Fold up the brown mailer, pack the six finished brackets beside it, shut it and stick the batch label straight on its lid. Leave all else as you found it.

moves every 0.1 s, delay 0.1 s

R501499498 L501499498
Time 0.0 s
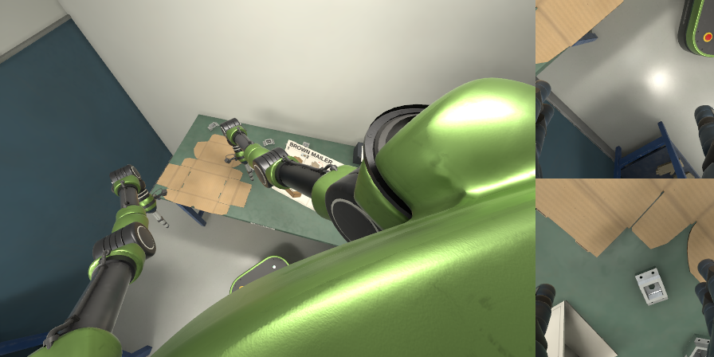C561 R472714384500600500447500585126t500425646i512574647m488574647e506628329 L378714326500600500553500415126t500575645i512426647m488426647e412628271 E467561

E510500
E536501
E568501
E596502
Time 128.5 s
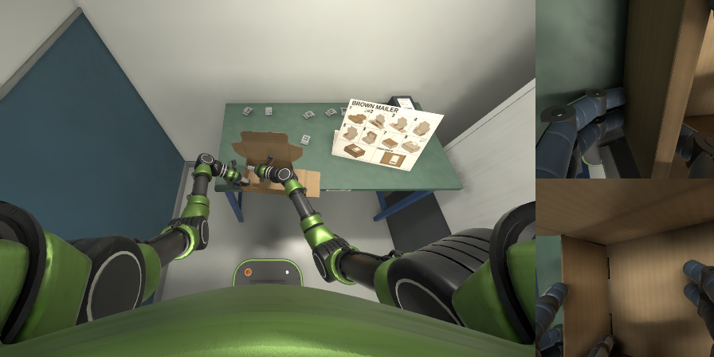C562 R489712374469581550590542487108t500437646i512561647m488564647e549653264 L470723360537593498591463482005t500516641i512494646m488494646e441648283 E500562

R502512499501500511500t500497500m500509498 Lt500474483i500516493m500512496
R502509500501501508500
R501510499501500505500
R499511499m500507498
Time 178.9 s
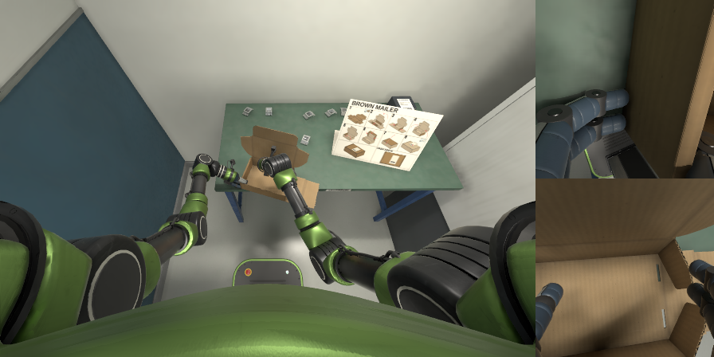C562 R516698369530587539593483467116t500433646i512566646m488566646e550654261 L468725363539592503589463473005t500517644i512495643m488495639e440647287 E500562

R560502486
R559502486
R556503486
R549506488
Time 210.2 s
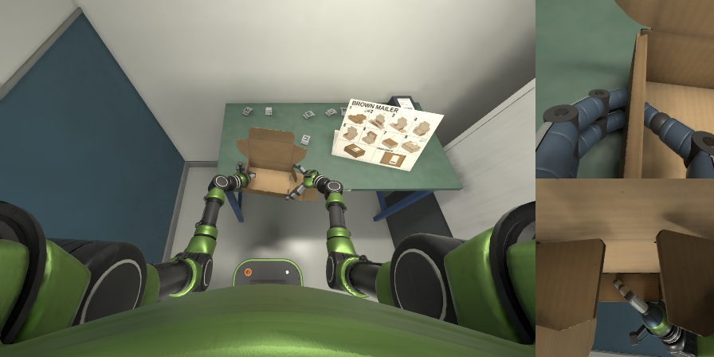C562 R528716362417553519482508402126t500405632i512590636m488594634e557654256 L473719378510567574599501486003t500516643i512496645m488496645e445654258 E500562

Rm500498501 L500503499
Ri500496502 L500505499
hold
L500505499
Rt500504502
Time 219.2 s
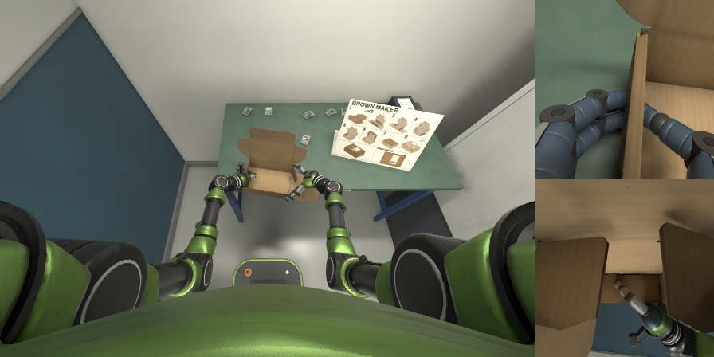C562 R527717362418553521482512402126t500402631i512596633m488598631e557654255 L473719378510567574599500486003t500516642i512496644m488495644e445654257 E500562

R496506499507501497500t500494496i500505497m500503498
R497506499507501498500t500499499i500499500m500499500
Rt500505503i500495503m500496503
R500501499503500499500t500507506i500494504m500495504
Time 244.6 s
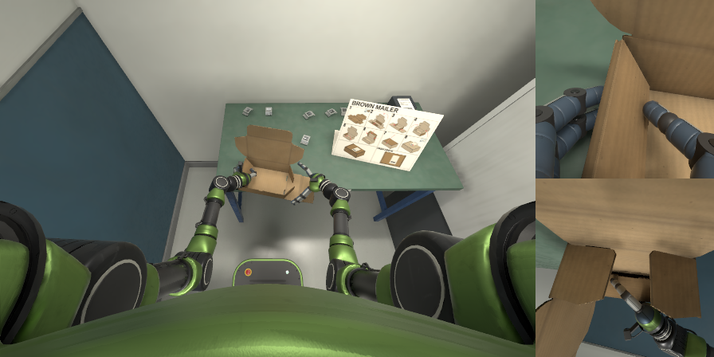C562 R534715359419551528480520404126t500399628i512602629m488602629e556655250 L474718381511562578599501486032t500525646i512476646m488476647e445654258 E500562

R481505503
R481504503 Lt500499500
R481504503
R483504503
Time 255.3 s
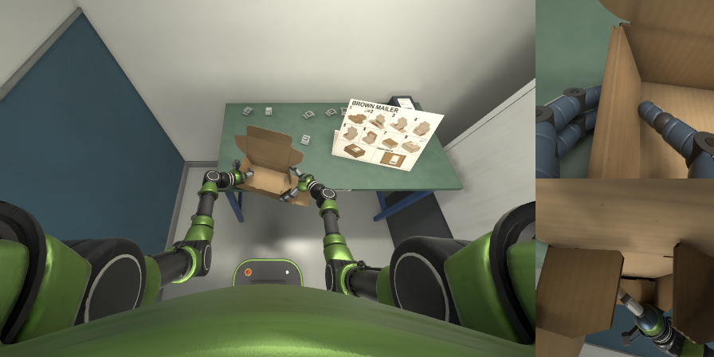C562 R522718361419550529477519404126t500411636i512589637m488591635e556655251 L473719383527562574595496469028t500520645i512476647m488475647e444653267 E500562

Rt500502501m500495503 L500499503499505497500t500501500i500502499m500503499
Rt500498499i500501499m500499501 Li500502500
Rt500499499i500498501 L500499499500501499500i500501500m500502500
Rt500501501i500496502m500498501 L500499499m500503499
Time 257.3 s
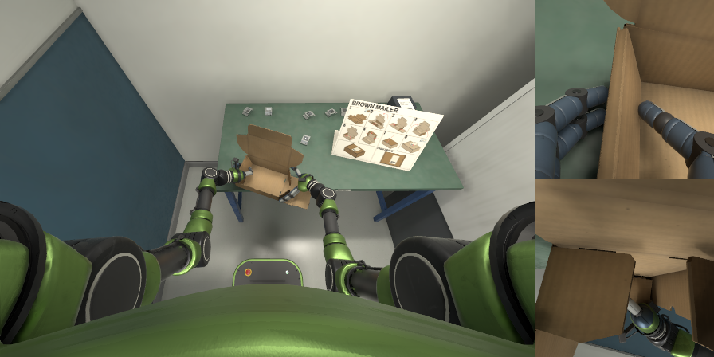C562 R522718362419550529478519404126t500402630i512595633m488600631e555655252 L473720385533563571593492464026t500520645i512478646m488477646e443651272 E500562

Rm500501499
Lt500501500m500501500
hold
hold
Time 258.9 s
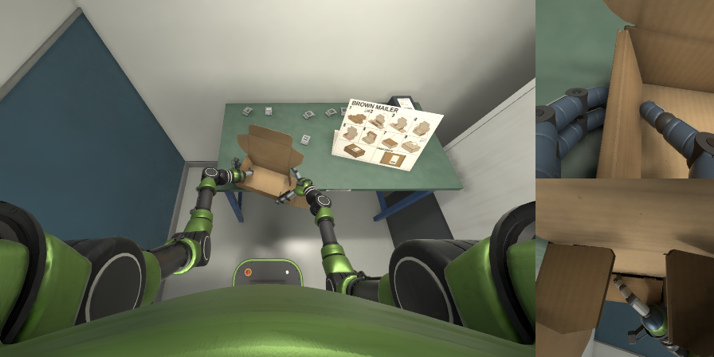C562 R521718360424550542463519409126t500401630i512597632m488599631e555655243 L473720385532563570593492464028t500522645i512478646m488477647e443651273 E500562

Rt500504503i500497502m500495503
R499500499t500506505i500492505m500492506
Rt500500499i500499500m500498501
Rt500502501i500497502m500498501 Lm500501500
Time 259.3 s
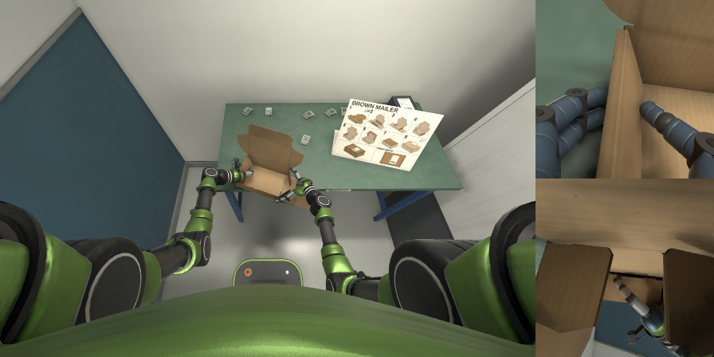C562 R520718359424550541463519409126t500406634i512592635m488595634e555655243 L473720385532563570593492464028t500522645i512478646m488477647e443651273 E500562

Rt500509505i500493504m500493504 Lm500501500
Rt500519510i500485508m500486508
R499499499t500519510i500485508m500486508 Lm500501500
Rt500514507
Rt500508504m500495503 L500502498
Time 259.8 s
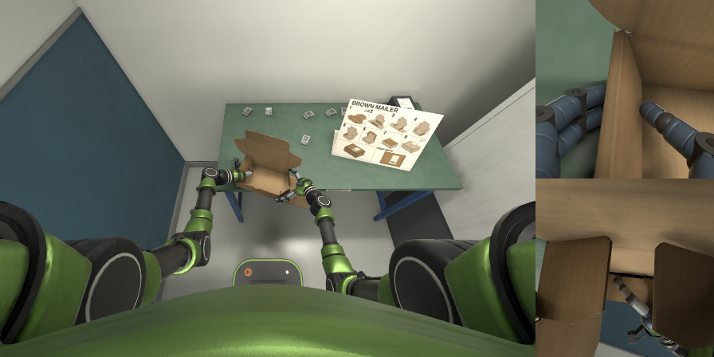C562 R521718360424550541463519409126t500415639i512588637m488587638e555655243 L473720385532563570593492464029t500522645i512477647m488476647e443651273 E500562

Rt500504503i500491505m500498501
Rt500502501i500496502m500499500 Lt500499500
R497500500t500501500i500500499m500499500
Rt500501500m500501500
Rm500500501
Rt500498499i500502499m500501499
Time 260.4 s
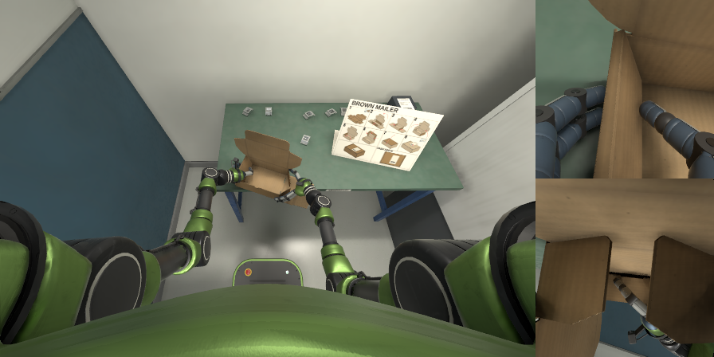C562 R520718359424550541463519409126t500413637i512589637m488587638e555655243 L473720385533563571593492464029t500522645i512477647m488476647e443651273 E500562

Rt500502501i500499501m500497501
Rt500506503i500495503m500494502
R499500499t500511506i500492505m500492504 Lt500501500
Rt500513507i500491505m500492505 Li500501500
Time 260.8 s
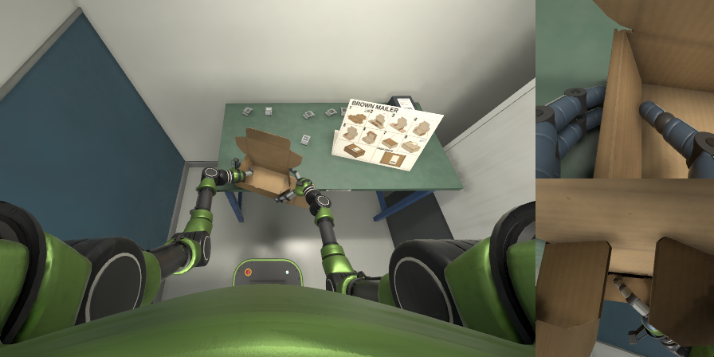C562 R520718360424550542463519409126t500412636i512589636m488587638e555655243 L473720385533563571593492464028t500522645i512477647m488476647e443651273 E500562

Rt500513506m500492504
Rt500511506m500493504 Lt500499500
Rt500507504i500495503m500495503 Lt500498500i500502499m500503499
Rt500504502i500497501m500497501 Li500503499
Rt500502501i500499501m500499501
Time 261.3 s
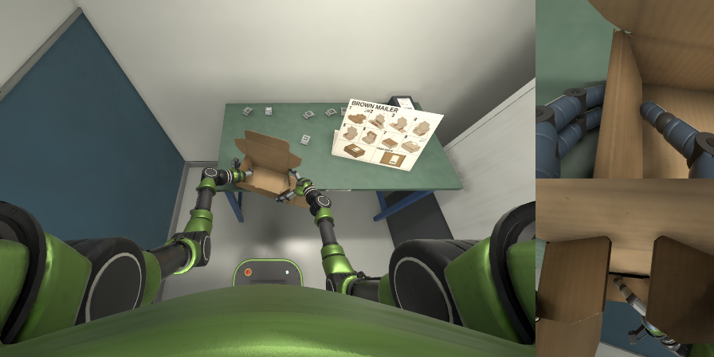C562 R520718359424550542463519409126t500414638i512588637m488585639e555655243 L473720385533563571593492464029t500522645i512477647m488476647e443651273 E500562

Rt500500499i500501499m500501499 Li500502500
Rt500499499i500502499m500502499
Rm500501499 Lt500500499m500502500
Ri500501499 Lt500501500
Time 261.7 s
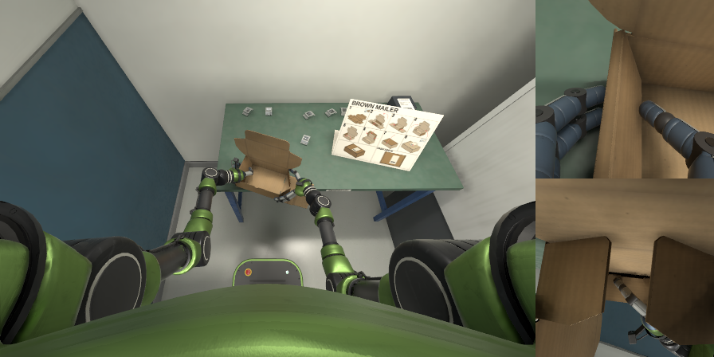C562 R520718359424550542463519409126t500412636i512590636m488587638e555655243 L473720385532563571593492464028t500522645i512477647m488476647e443651273 E500562

Li500501500
hold
Rt500502501 Lt500499500
hold
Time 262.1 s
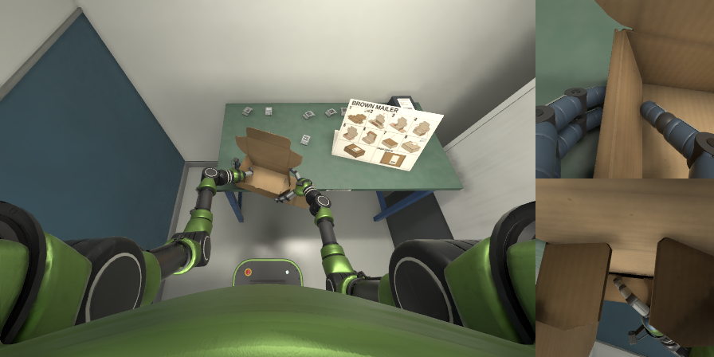C562 R520718359424550542463519409126t500410636i512591635m488588637e555655243 L473720385533563571593492464029t500522645i512477647m488476647e443651273 E500562

hold
Rt500503501
Rt500503502m500498501
hold
Rt500503502
hold
Rt500504502
hold
Rm500498501
Rt500502501i500501499m500500499
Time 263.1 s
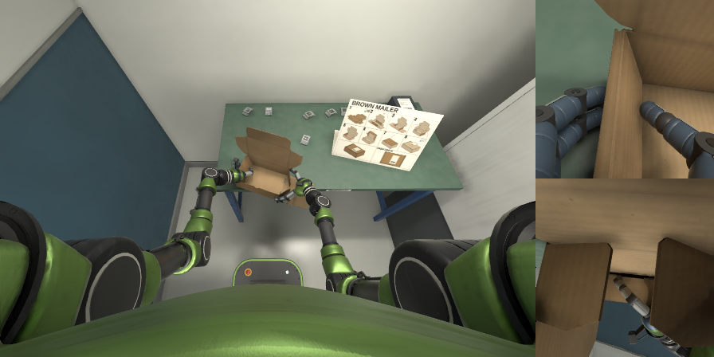C562 R520718359424550542463519409126t500412636i512591635m488588637e555655243 L473720385533563571593492464029t500522645i512477647m488476647e443651273 E500562

Rt500501501
R499500498i500501500
R499500498501498499500t500501501
R500500499
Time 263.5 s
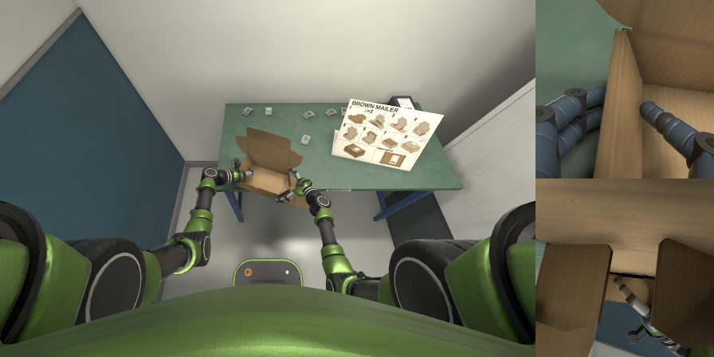C562 R520718359424550542463519409126t500410635i512592635m488588636e555655243 L473720385533563571593492464029t500522645i512477647m488476647e443651273 E500562

R500500499501498498500i500499500
R500501500501498498500m500501500
R500501499501498497500i500499500
R500501499501497498500
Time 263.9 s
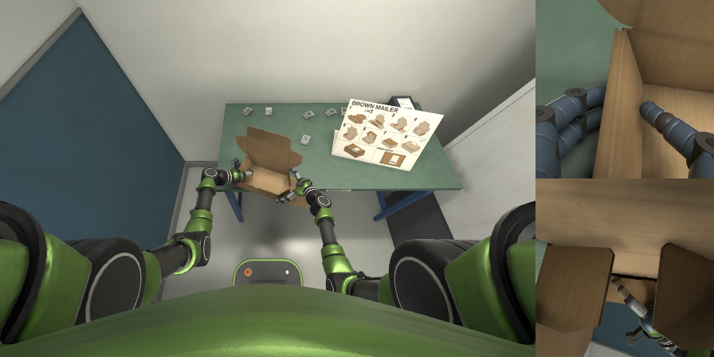C562 R521719359424551541465521409126t500410635i512591635m488589636e555655243 L473720385533563571593492464029t500522645i512477647m488476647e443651273 E500562

R500501499501497498500
R500501499501498498500
hold
R499500499501499499500i500500501
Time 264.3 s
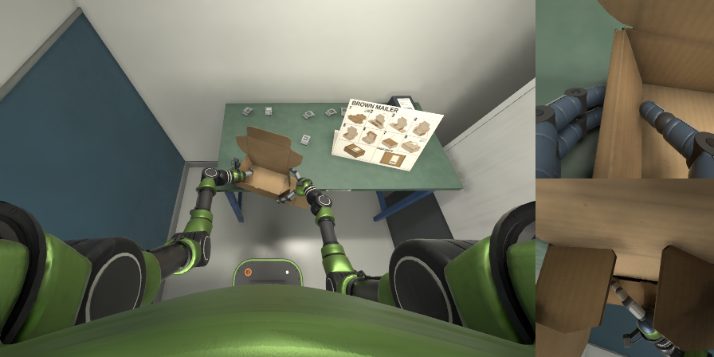C562 R521719359425552540467522408126t500410635i512591635m488589636e555655244 L473720385533563571593492464029t500522645i512477647m488476647e443651273 E500562

R499500499 L500500498
Rt500503502
Ri500498501
hold
hold
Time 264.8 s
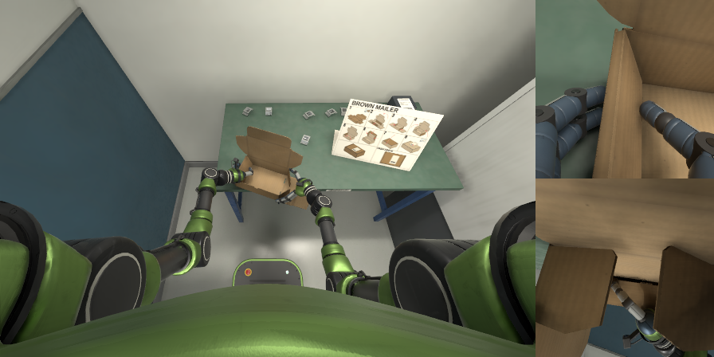C562 R521719359425552540467523408126t500410635i512592635m488589636e555655243 L473720384533562571593492464029t500522645i512477647m488476647e443651272 E500562

Ri500498501
hold
Rt500504502i500498501
hold
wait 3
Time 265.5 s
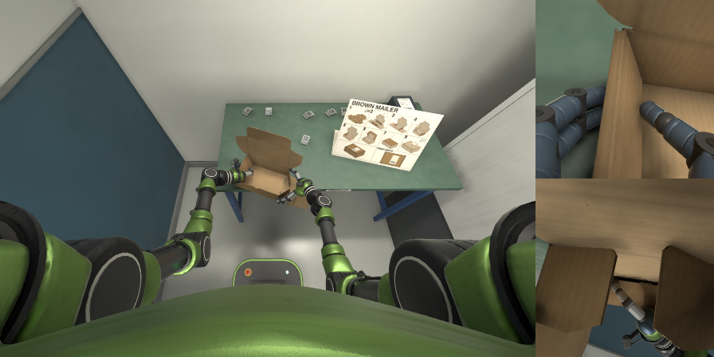C562 R521719359425552540467523408126t500410635i512591635m488589636e555655243 L473720384533562571593492464029t500522645i512477647m488476647e443651272 E500562

Ri500497501 L500503499
Ri500497502 L500504499
L500505498
L500506498
L500506498
L500506498
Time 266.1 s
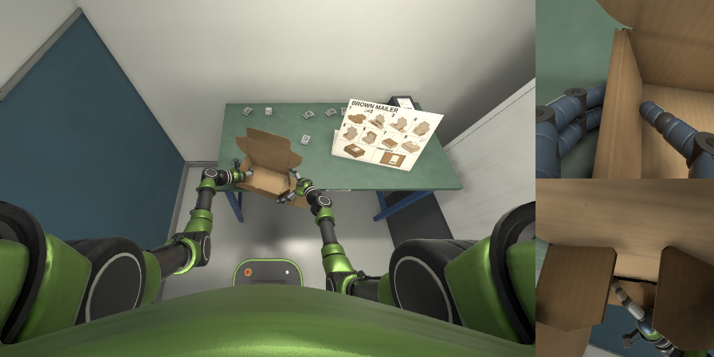C562 R521719359425552540467522408126t500411635i512591635m488589636e555655244 L472720385532563571593492464029t500522645i512477647m488476647e443651273 E500562

Rt500502501
R499500499
hold
hold
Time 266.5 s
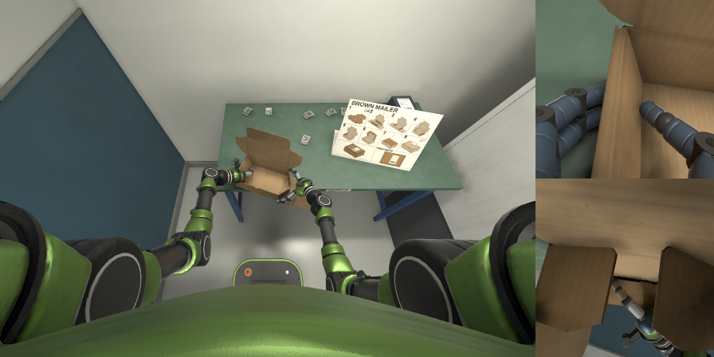C562 R521719359425552540467522408126t500410635i512591635m488589636e555655244 L472721385532564570593493464029t500522645i512477647m488476647e443651273 E500562

R499499499
hold
hold
hold
hold
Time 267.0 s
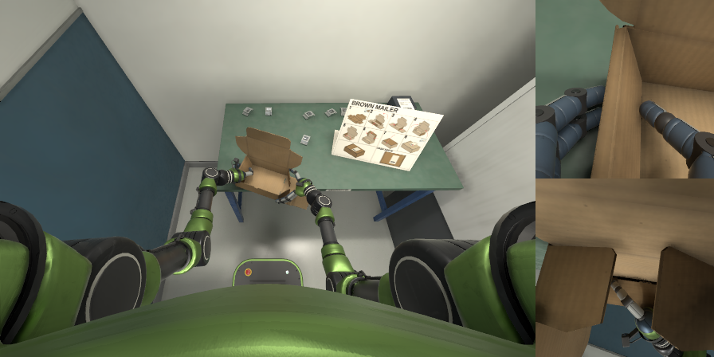C562 R521719359425552540467522408126t500410635i512591635m488589636e555655244 L472721385532564570593493465029t500522645i512477647m488476647e443651273 E500562

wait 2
Rt500502502
Ri500497501
hold
Rt500503502
hold
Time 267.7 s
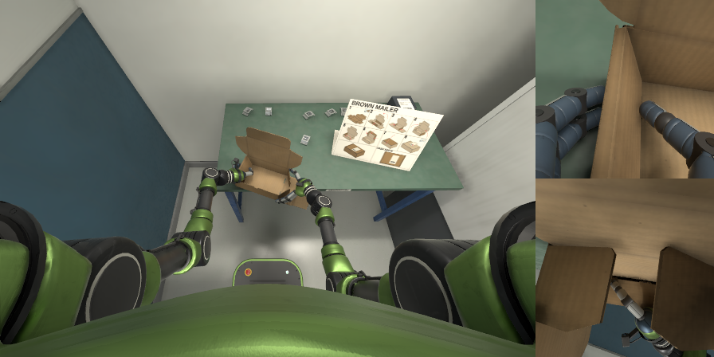C562 R521719359425552540467522408126t500410635i512590635m488589636e555655244 L472721385532564570593493465029t500522645i512477647m488476647e443651273 E500562

hold
L500504498504501497500
L500505498506501496500
Ri500498502 L499505498507501496500
L499505498507501496500
Rt500504502i500498502 L499506497508502496500
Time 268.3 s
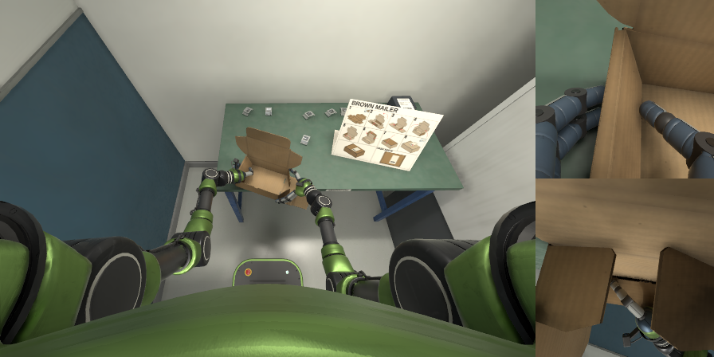C562 R521719359425552540467523408126t500410636i512591635m488589636e555655244 L472720385532561572593493465029t500522645i512477647m488476647e443651273 E500562

L499506497508502495500
hold
Rt500503501
L499508497506502496500
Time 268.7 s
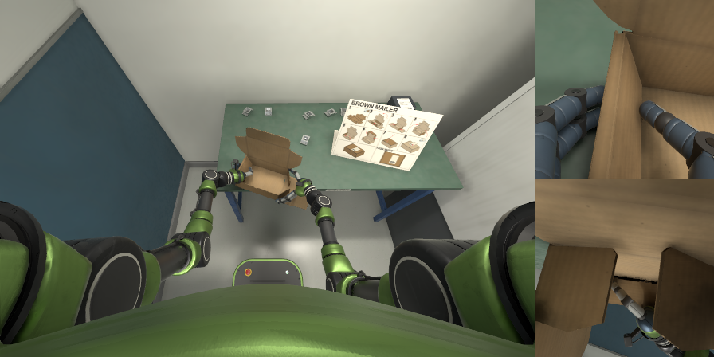C562 R521719359425552540467523408126t500411636i512591635m488589636e554655244 L472720386532559574593493465029t500522645i512477647m488476647e442652273 E500562

Rt500502501
hold
hold
hold
Lt500502500
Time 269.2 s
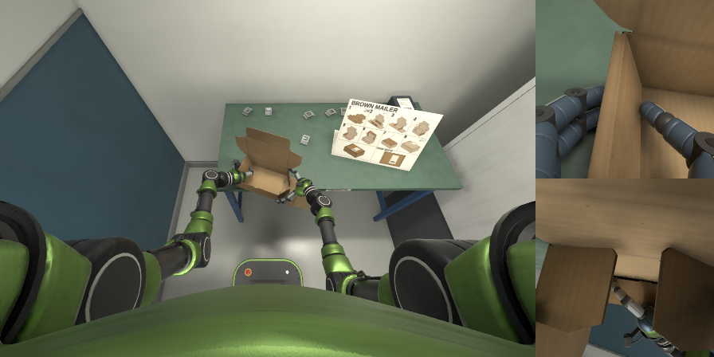C562 R521719359425552540467522408126t500411635i512591635m488589636e554655244 L472720386532559575594493465029t500523645i512477647m488476647e443652273 E500562

Ri500497501 Lm500502499
hold
Rt500502501
Li500502499m500503499
hold
Ri500497502
Lm500504499
hold
L498506496504503496500
Rt500501502 L498504496502503497500
L498502496501504498500m500504499
L497500496501504499500
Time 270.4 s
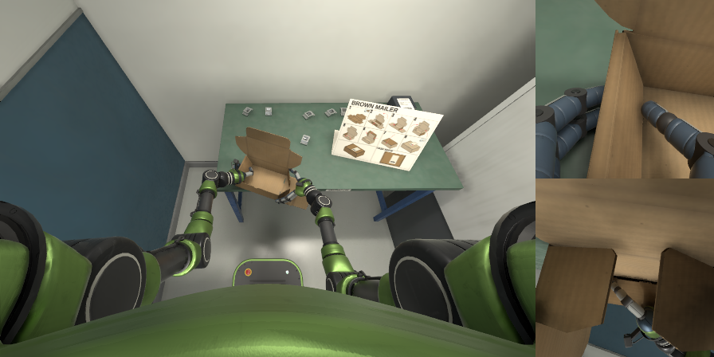C562 R521719359425552540467522408126t500410635i512591635m488589636e554655244 L472720385531560574594494466030t500524645i512477647m488476647e443652272 E500562

L497498497500504499500i500503499m500505499
L497496497499503499500
Rt500502501 L498496498499503500500
L498497499m500506498
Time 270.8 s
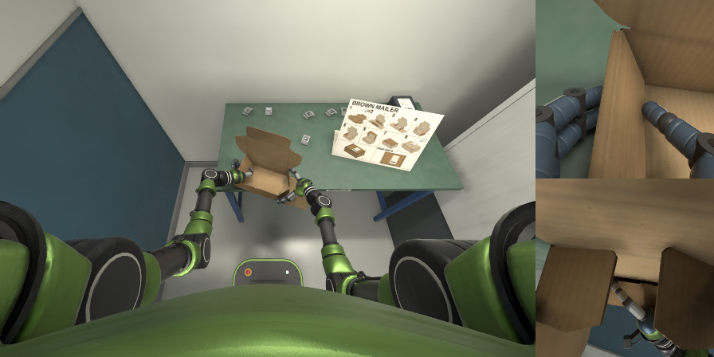C562 R521719359425552540467523408126t500410636i512591635m488589636e555655243 L472720384532561572593494464031t500524645i512476647m488476647e443652271 E500562

L497498499t500499500m500506498
Rt500502500i500497502 L497498500501501500500
L496499500501501501500t500498501i500503500
L497499500i500503500m500505499
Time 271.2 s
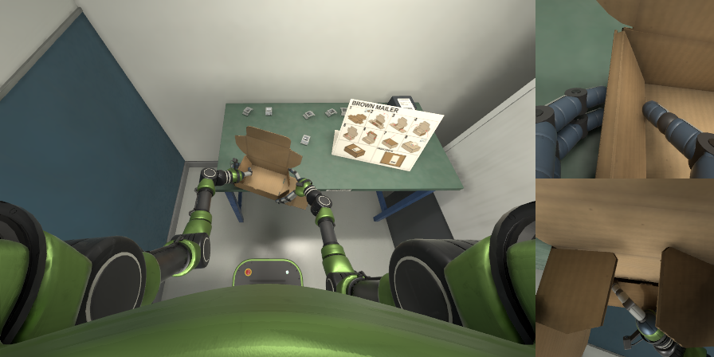C562 R521719359425552540467523408126t500411636i512590636m488590636e555655243 L471719384532562572593495463030t500525645i512478646m488478646e443652271 E500562

L496499501501501501500
L496499501
Ri500499500 L497500501501500501500t500498499
Li500499500m500502500
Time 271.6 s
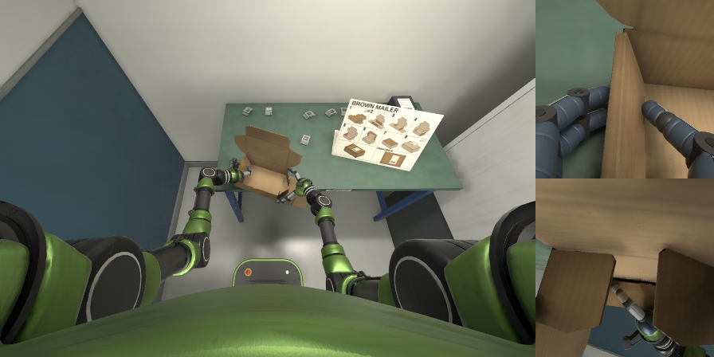C562 R521719359425552540468523408126t500411636i512589637m488589636e555655243 L470719385532562572593496462027t500524647i512479646m488480646e443652272 E500562

Rt500499500i500501500
Ri500501500 Lt500498499m500501500
Ri500501500 Li500499500
Lm500500499
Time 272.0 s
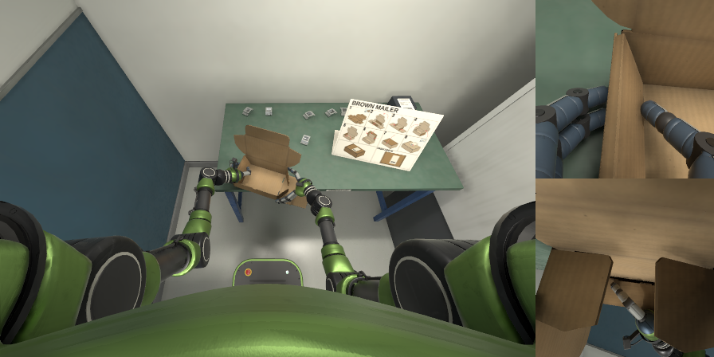C562 R521719359425552540468523408126t500410636i512590636m488589636e555655243 L470719385531562572593497463027t500523646i512478646m488480646e443652272 E500562

hold
Ri500501499
Lm500500501
Lt500500499
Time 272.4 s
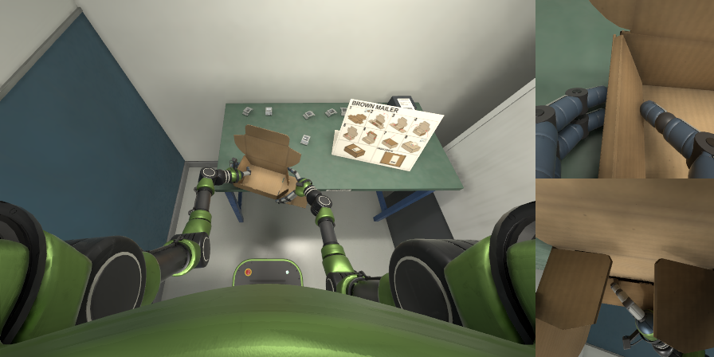C562 R521719359425552540468523408126t500410636i512590636m488589636e555655243 L470719385531562572593497463027t500523645i512478647m488478646e443652272 E500562

hold
hold
Lm500500499
hold
Lt500500501
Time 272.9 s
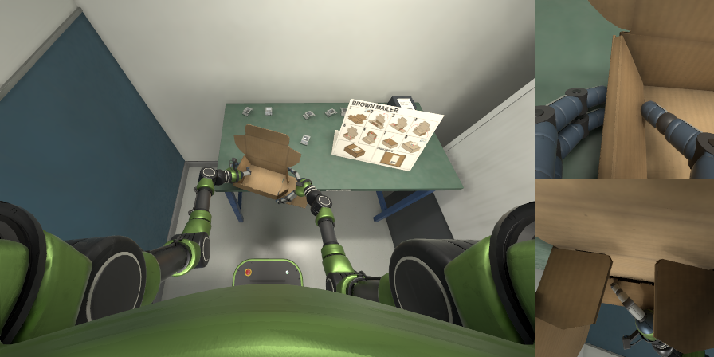C562 R521719359425552540468523408126t500410636i512591635m488589636e555655243 L470719385531562572593497463028t500523645i512478647m488478646e443652272 E500562

hold
hold
hold
hold
hold
hold
Lt500499500
hold
hold
hold
Rt500500499
hold
hold
hold
Rt500500501
hold
hold
Lt500499499
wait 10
Lt500500501
hold
hold
hold
Lt500499500
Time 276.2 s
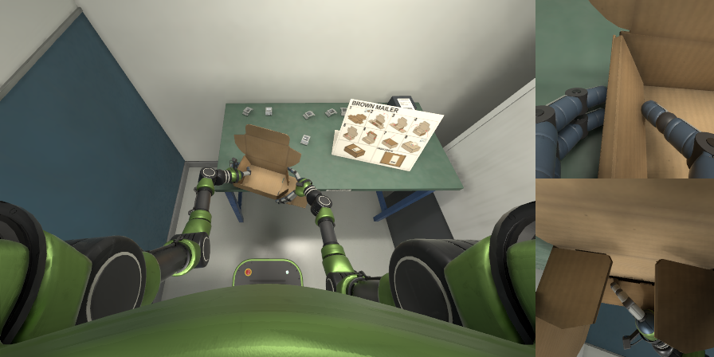C562 R521719359425552540468523408126t500410635i512591635m488589636e555655243 L470719385531562572593497463029t500524645i512478647m488478646e443652272 E500562

hold
hold
hold
Lt500499499
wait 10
Rt500496498i500503499m500504498
Rt500495497i500504498m500505497 Lt500499500
Rt500495497m500505497
hold
Rt500498498i500501499m500502499
Ri500501499
Rt500496498i500504498m500504498
Rt500497498
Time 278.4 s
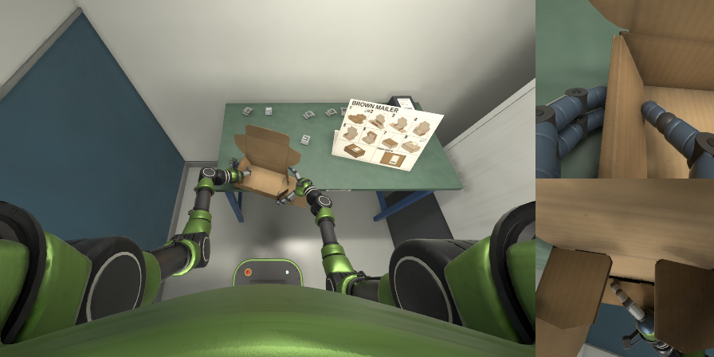C562 R521719359425552540468523408126t500403631i512596633m488596633e555655243 L470719385531562572593497463029t500524645i512478647m488478646e443652272 E500562

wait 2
Rt500497498i500503498m500503498
Rt500497498
R499499500
R497499501499500501500
R496498502499499502500t500499499m500501499
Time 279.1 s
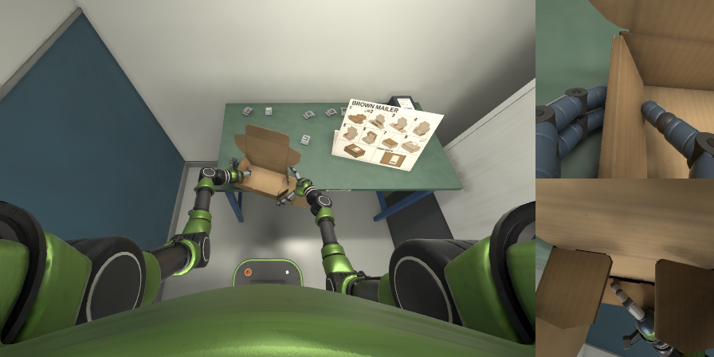C562 R521719359424552540468523408126t500398628i512602629m488601630e555655243 L470719385531562572593497463029t500524645i512478647m488478646e443652272 E500562

R495498502498499503500
R495498502
R495498502498499502500
R496497502499500502500
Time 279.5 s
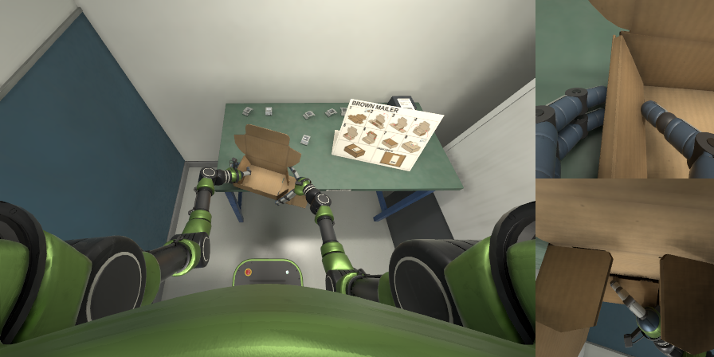C562 R519719360423551538468520407126t500397627i512602629m488601629e555655245 L470719385531562572593497463029t500524645i512478647m488478646e443652272 E500562

hold
R499499500500500501500
hold
Rt500501501i500499500m500499501
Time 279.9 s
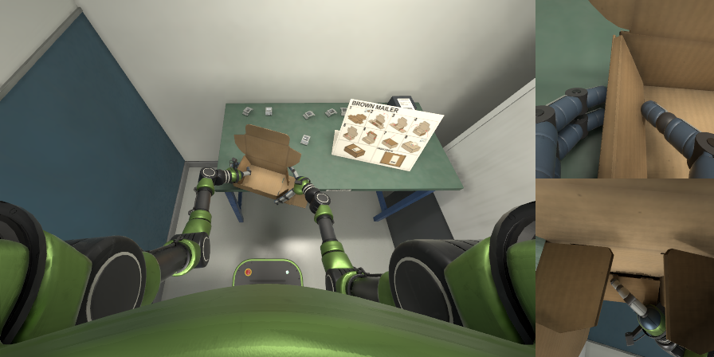C562 R518718360422550537468519407126t500397627i512602629m488601629e555655246 L470719385531562572593497463029t500524645i512478647m488478646e443652272 E500562

R500499499t500506505i500496503m500495504
Rt500502502i500499501m500498502
Rt500507505i500495504m500494504
Rt500499499i500499500m500500499
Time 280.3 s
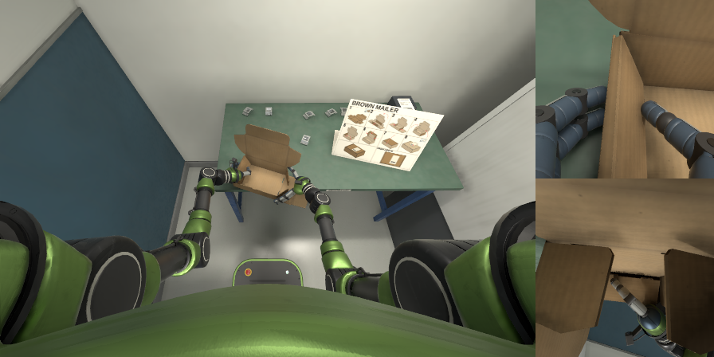C562 R518718360422550537468519407126t500402631i512598632m488597633e555655246 L470719385531562572593497463029t500524645i512478647m488478646e443652272 E500562

Rt500505504i500494504m500496503
Rt500500499i500501499m500500499
Rt500508505i500496503m500494504
Rt500499499i500498500m500499500
Rt500504502i500496502m500496502
Rt500509506i500493505m500492505
Rt500519510i500487508m500485508
Rt500521510i500485508m500483509
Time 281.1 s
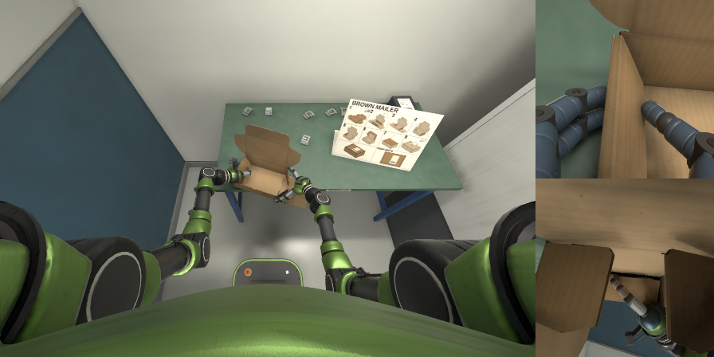C562 R518718360422550537468519407126t500407634i512592635m488593635e555655246 L470719385531562572593497463029t500524645i512478647m488478646e443652272 E500562

Rt500516508i500485507
Rt500508504i500490504m500491505 Lm500501501
Rt500504502i500493503m500494503
Rt500502501i500495502m500496502
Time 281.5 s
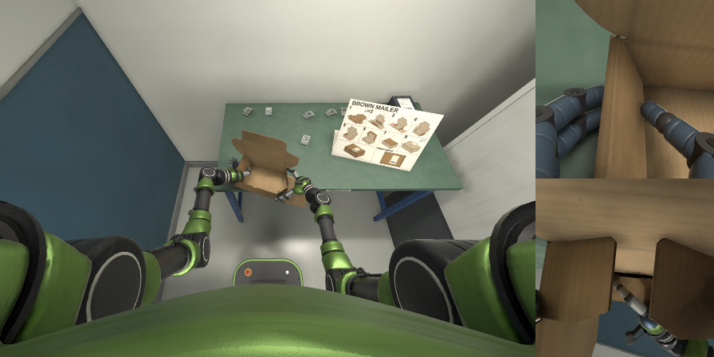C562 R518718360422550537468519407126t500415639i512586639m488586639e555655246 L470719385531562572593497463030t500523645i512476647m488476647e443652272 E500562

Rt500500501i500496502m500498501 Li500502500
Rt500499500i500497502m500499501 Lm500502499
Rt500499500 Lt500500501
Ri500498501m500500501 Lt500501500i500503499
Rt500500499i500499501m500499500 Lm500503499
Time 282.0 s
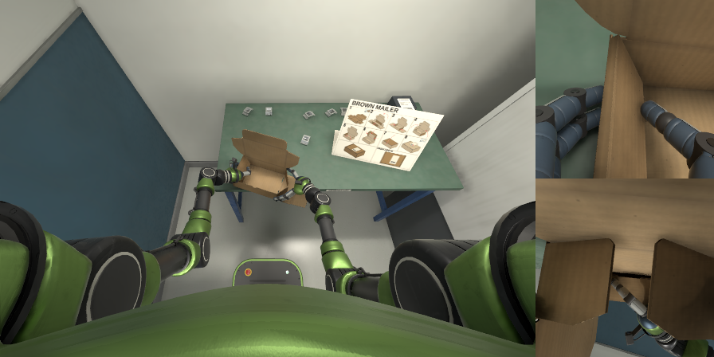C562 R518718360422550537468519407126t500412637i512587639m488587639e555655246 L470719385531562572593497463030t500523646i512476647m488476647e443652272 E500562

Ri500499500m500499500
Ri500499500m500499500 Lt500499500i500503499
Rm500500501
Rt500500501i500499501m500500501 Lm500503499
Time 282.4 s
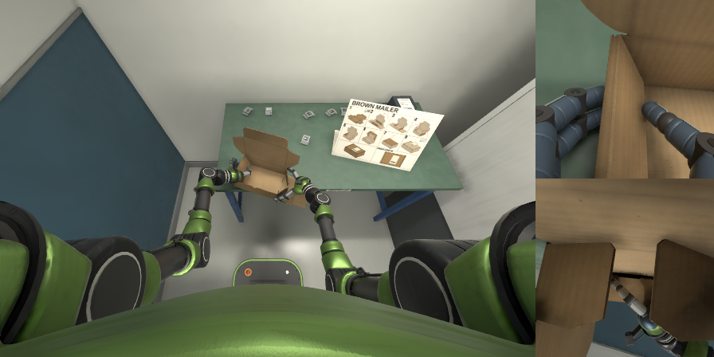C562 R518718360422550537468518407126t500411636i512588638m488588638e555655246 L470719385531562572593497463030t500524646i512477647m488477647e443652272 E500562

Ri500499501 L500499499500501498500i500503499
L499498499499501496500
L499498499498500494500i500503500
L499498499498500494500
